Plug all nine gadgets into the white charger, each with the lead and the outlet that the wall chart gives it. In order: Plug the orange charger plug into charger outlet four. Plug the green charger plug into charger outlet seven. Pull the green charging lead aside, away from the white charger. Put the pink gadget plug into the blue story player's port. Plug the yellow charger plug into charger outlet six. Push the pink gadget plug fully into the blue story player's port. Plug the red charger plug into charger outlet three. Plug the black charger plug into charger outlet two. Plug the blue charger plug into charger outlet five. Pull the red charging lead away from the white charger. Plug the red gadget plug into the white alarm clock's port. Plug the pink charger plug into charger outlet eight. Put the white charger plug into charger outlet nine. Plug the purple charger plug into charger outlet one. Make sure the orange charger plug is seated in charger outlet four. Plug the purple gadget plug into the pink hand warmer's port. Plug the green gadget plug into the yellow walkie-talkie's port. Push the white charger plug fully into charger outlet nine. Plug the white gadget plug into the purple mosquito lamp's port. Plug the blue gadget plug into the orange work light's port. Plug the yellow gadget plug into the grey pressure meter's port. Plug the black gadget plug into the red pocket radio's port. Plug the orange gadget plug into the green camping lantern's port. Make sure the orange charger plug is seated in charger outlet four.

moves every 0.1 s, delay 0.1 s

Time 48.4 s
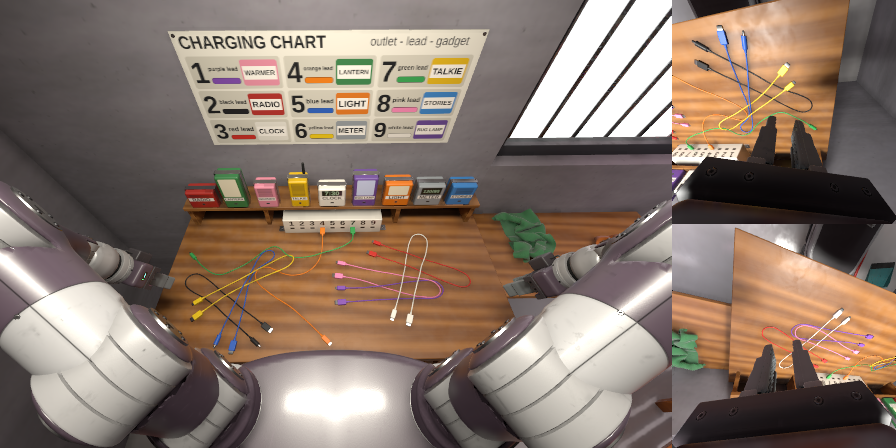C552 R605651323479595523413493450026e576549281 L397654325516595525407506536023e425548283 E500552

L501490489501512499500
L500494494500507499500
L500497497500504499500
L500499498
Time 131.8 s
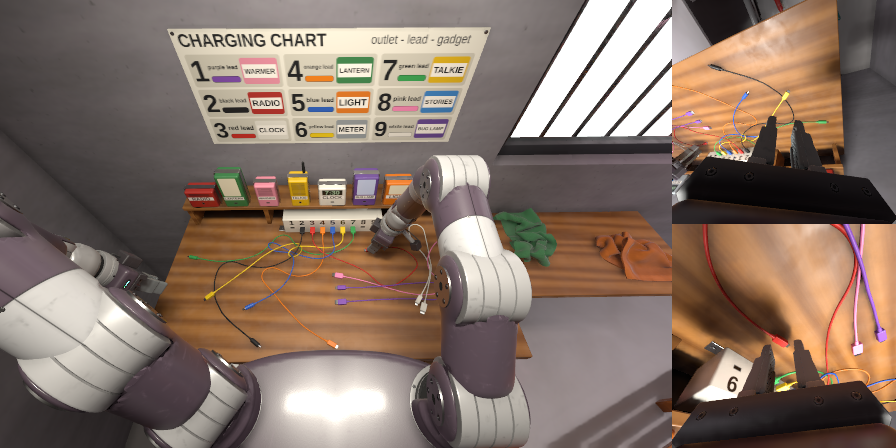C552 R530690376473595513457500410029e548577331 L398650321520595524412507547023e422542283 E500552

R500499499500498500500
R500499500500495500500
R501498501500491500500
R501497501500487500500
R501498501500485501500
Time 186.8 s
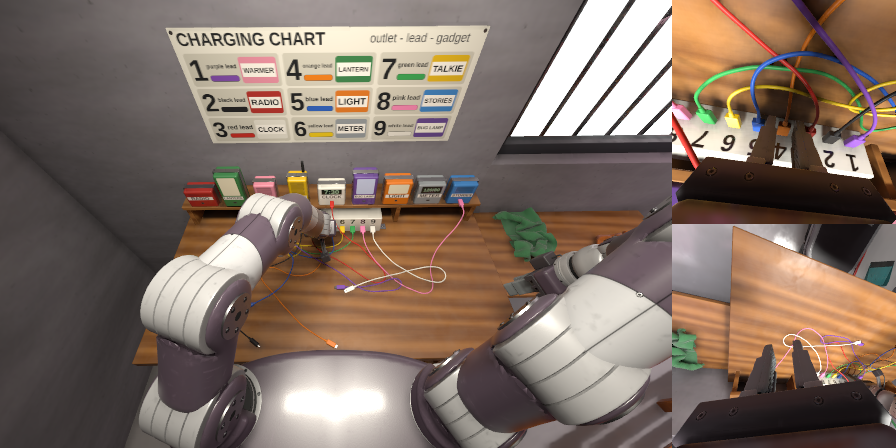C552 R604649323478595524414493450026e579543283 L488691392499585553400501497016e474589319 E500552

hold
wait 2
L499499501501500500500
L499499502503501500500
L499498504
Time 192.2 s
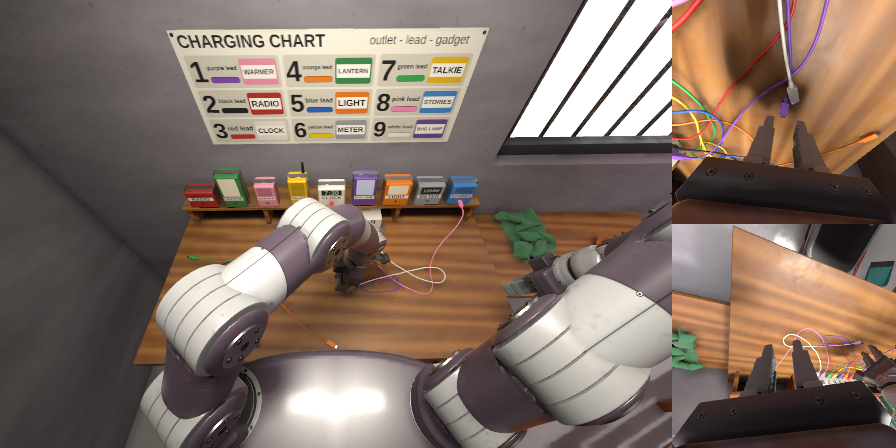C552 R604650323478595524414493450026e579543283 L502689343469595499504500400028e492582309 E500552

hold
hold
L499504499500499499495
L499509500500498499489
L499513500
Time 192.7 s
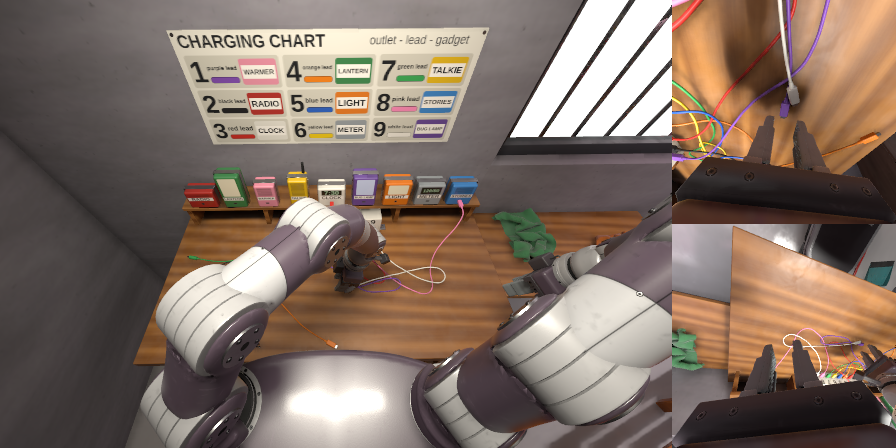C552 R604650323478595524414493450026e579543284 L502691343470595498505500400017e493583310 E500552

L500515500500499500500
L500512500
L500508499
L503504499
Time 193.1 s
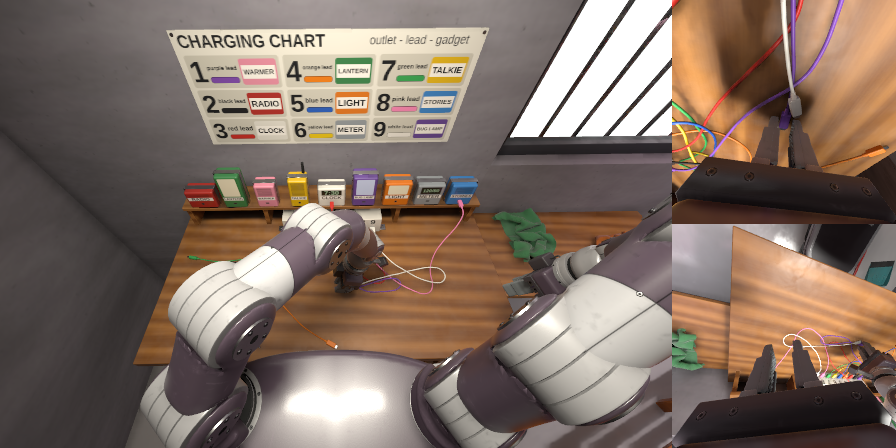C552 R604650323478595524414493450026e579543283 L502697343470595498507500400017e494588312 E500552

L505501500
L505500500
L505500499
L503499499
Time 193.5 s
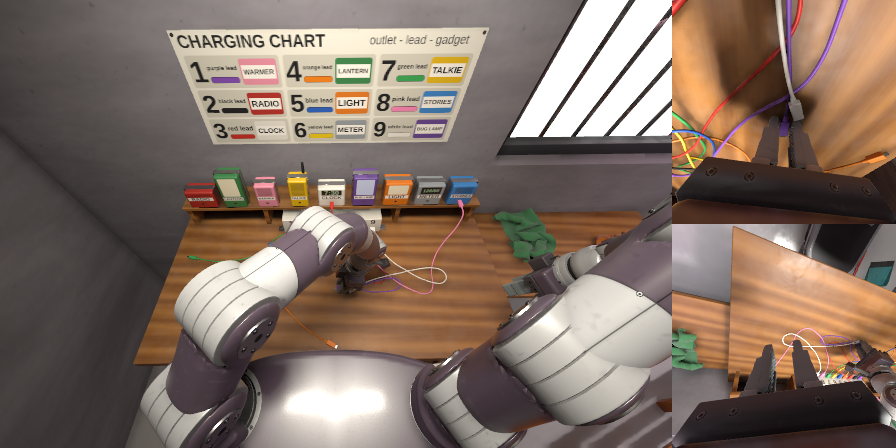C552 R604650323478595524414493450026e579543283 L505698344470595498507500400018e495589312 E500552

L501499500501500499482
hold
L499499499500500500500
hold
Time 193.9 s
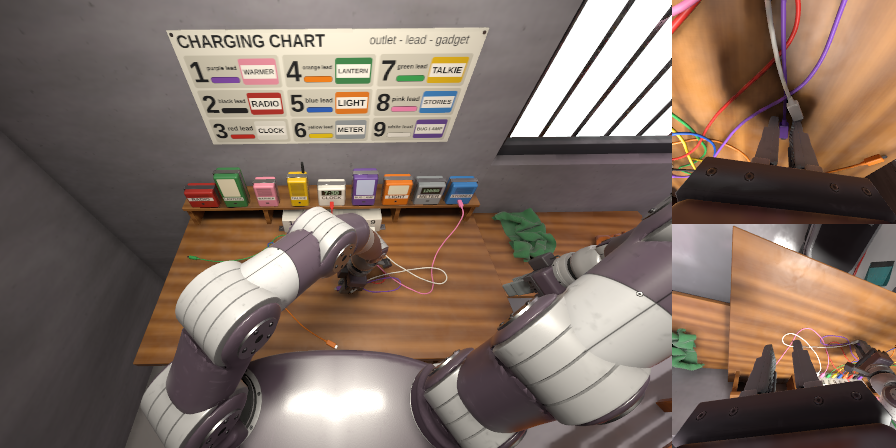C552 R604650323478595524414493450026e579543283 L505698344470596499507500400017e495589311 E500552

hold
hold
hold
hold
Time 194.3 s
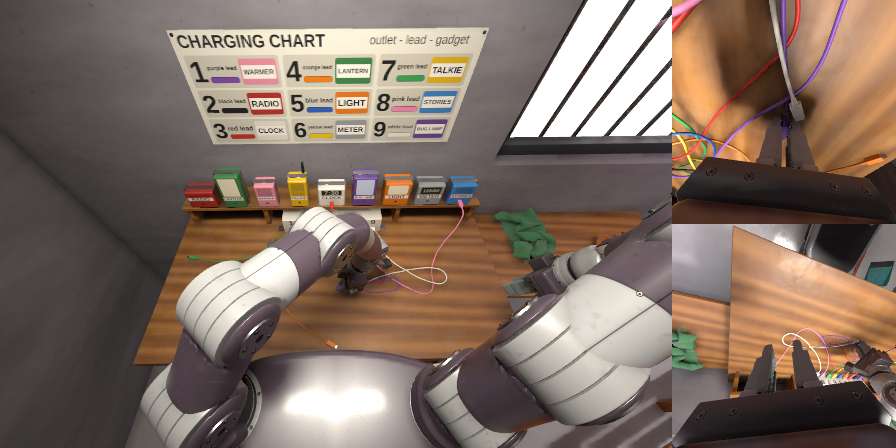C552 R604650323478595524414493450026e579543283 L505698344470595498507500400012e495589311 E500552

hold
hold
L499495499
L498490500
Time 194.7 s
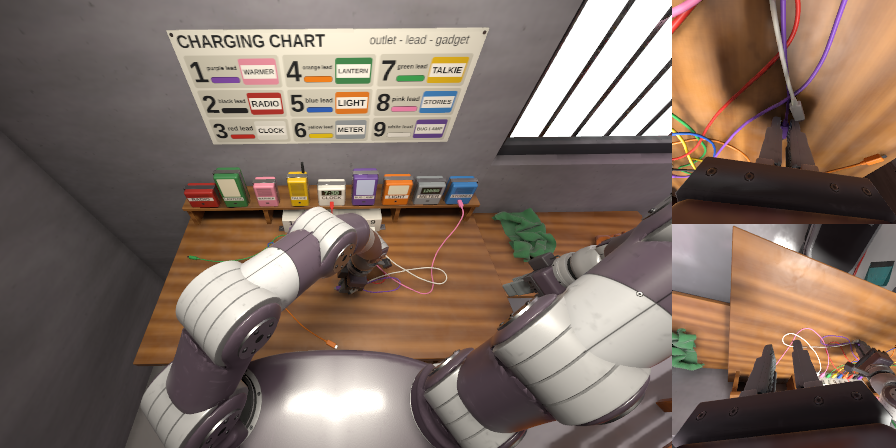C552 R604650323478595524414493450026e579543283 L505697344470595498507500400012e495588311 E500552

L496483501500503500500
L493478503500507500500
L488475507500511500500
L484474510500515501500
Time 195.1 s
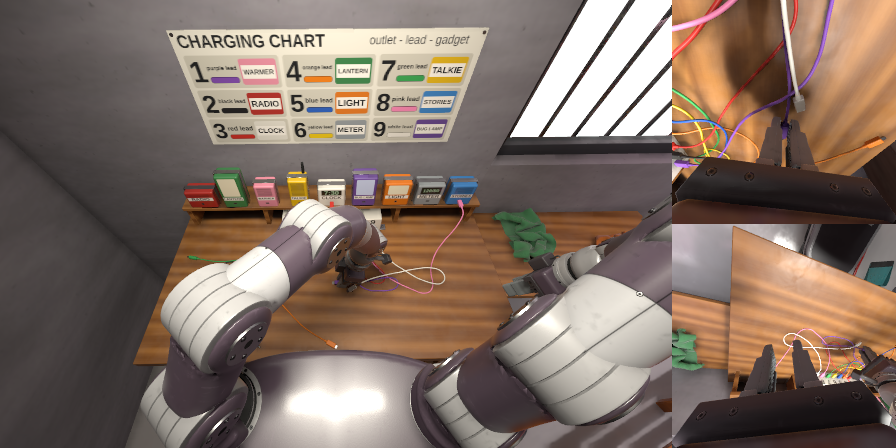C552 R604650323478595524414493450026e579543283 L502688346471596502496501400012e492581310 E500552

L483473511500517501500
L482474511500517501500
L482474511500517501500
L482474512500517500500
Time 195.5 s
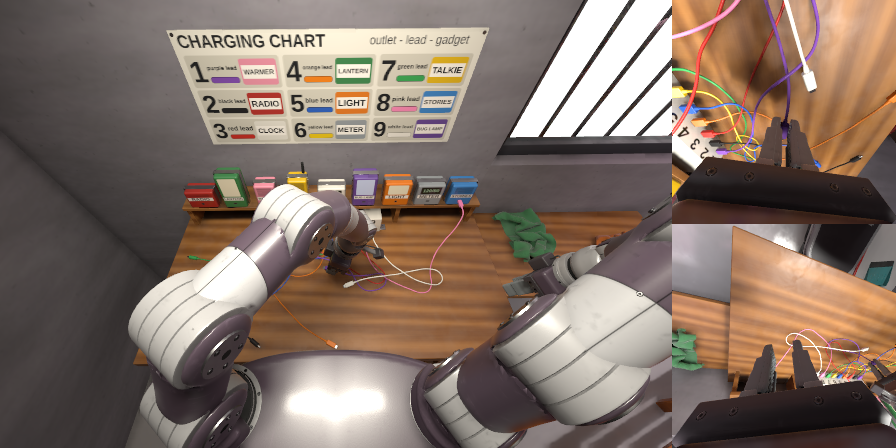C552 R604650323478595524414493450026e580543283 L495677351472595509470500405012e485571307 E500552

L481474512500518500500
L481476512500518501500
L479481514500517501500
L477487516501517500500
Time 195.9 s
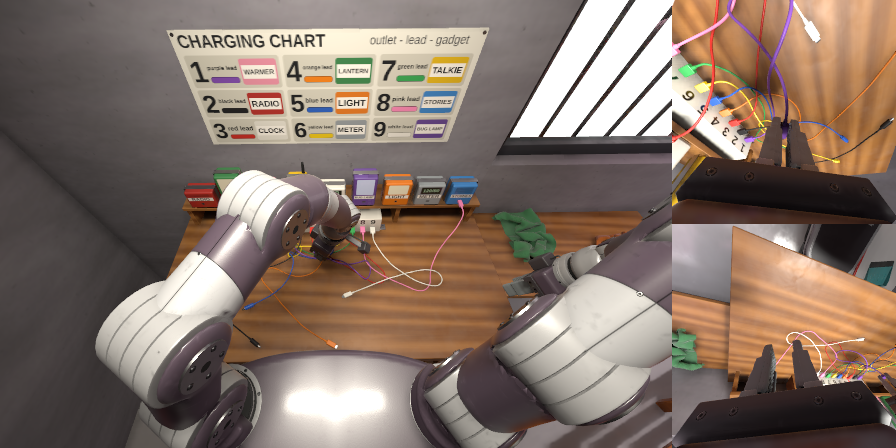C552 R604650323478595524414493450026e580543284 L486667357475596516445500417012e478563305 E500552

L475493517501517500500
L472497518500518501500
L472498518501517501500
L473499518501517500500
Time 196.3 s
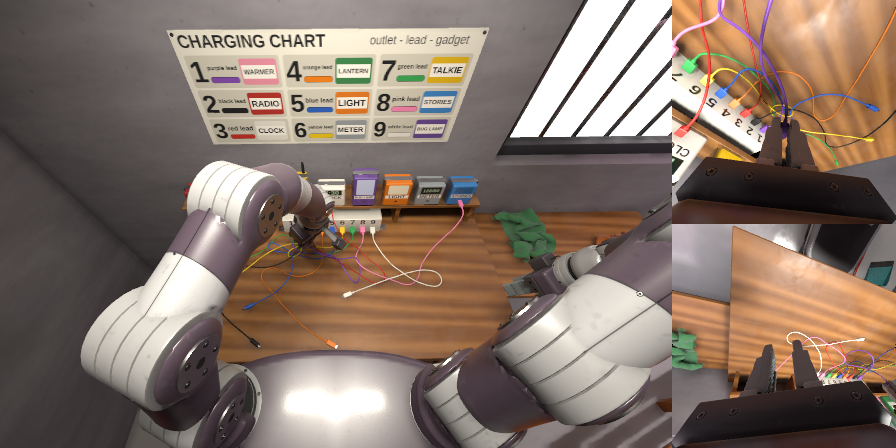C552 R604650323478595524414493450026e580543283 L475665365481596522425500434012e470561306 E500552

L472498519501518500500
L471499518501518501500
L472500518501517501500
L472500519501517500500
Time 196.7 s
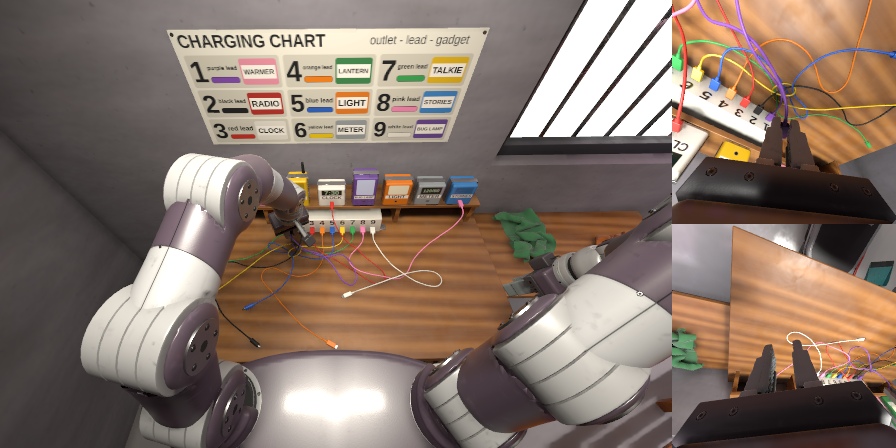C552 R604650323478595524414493450026e580543283 L463666373487596527410500457012e462561311 E500552

L471500519501518500500
L471500519501517501500
L472501518501517501500
L474501519501516500500
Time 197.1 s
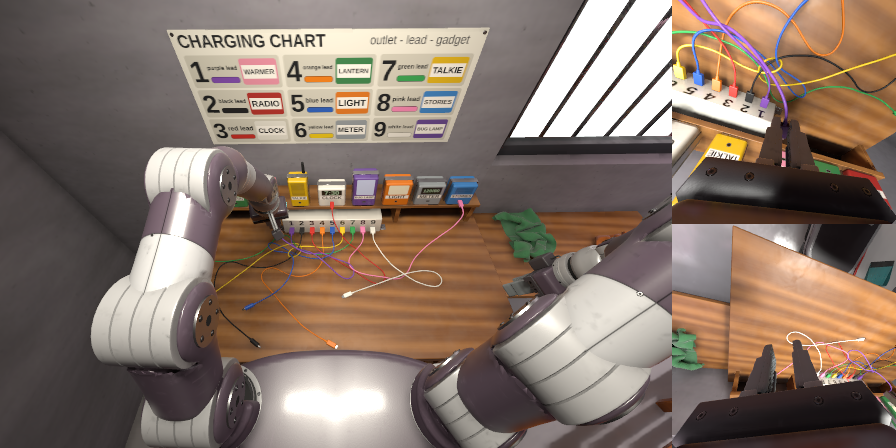C552 R604650323478595524414493450026e580543283 L451666382495595529401500483012e454562316 E500552

L480501520501513500500
L486501519500509501500
L492500515
L498500510
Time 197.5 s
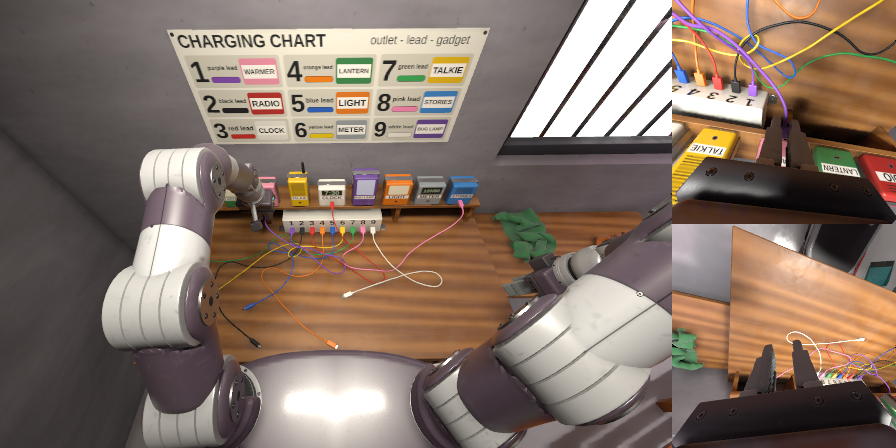C552 R604650323478595524414493450026e580543283 L445667390499596529400500497012e449567321 E500552

L500499504501500500500
hold
hold
hold
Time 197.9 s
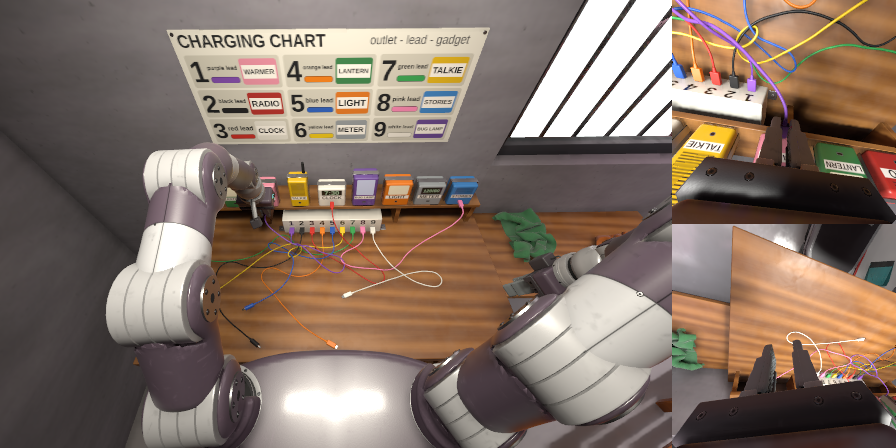C552 R604650323478595524414493450026e580543283 L445667391499595530400500497012e449567321 E500552

hold
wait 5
L499500502
L499501505501501500500
L500501508
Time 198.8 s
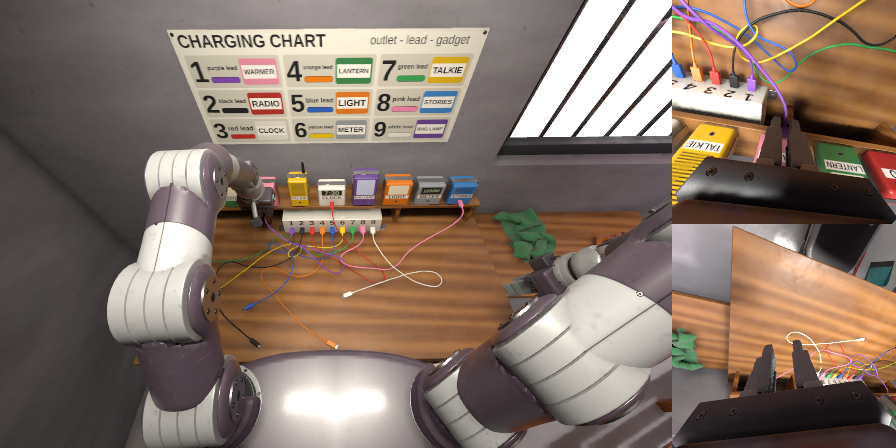C552 R604650323478595524414493450026e580543283 L444667393499595530400500498012e449568322 E500552

L500501510501501500500
L499500509
L499499507
L499498507
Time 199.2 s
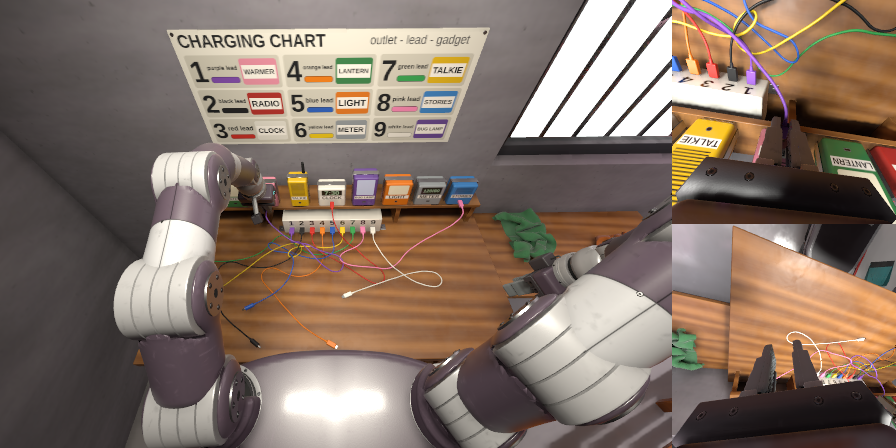C552 R604650323478595524414493450026e580543283 L444668397500595531400500498012e449571325 E500552

L500498508
L499498509
L499498509
hold
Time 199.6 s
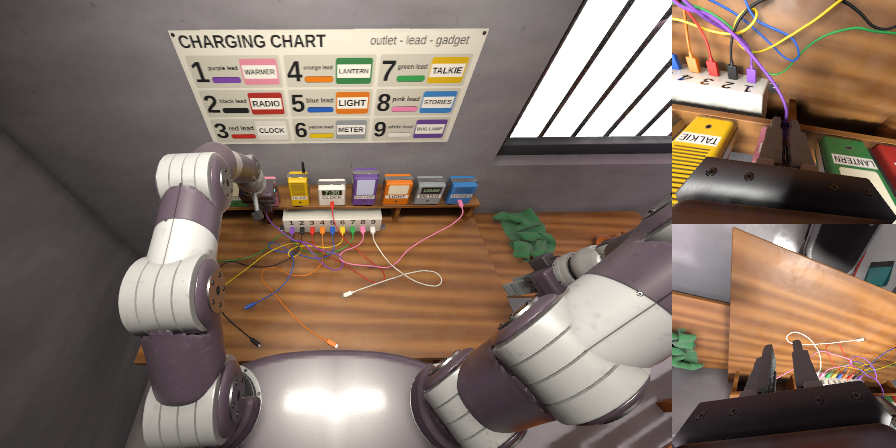C552 R604650323478595524414493450026e580543284 L444668399500596529400500498012e449572327 E500552

hold
hold
L500499501
L500499498501500500500
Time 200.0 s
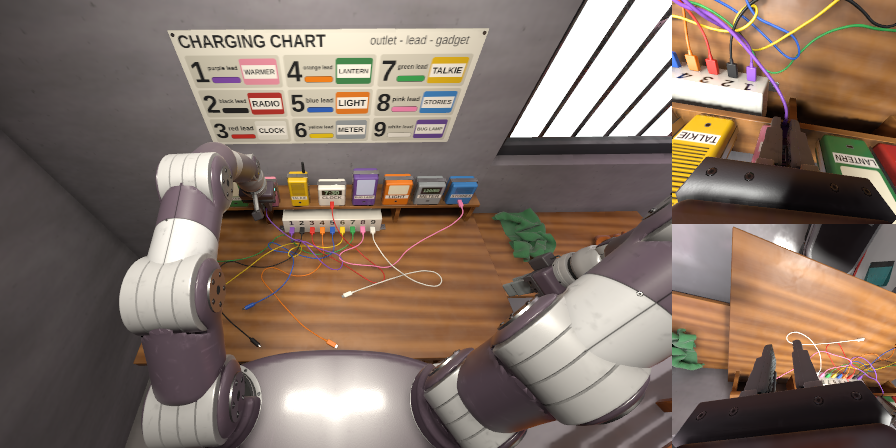C552 R604650323478595524414493450026e580543284 L445668398500595530400500498012e449572326 E500552

L500499497
hold
hold
L500499498499500500510
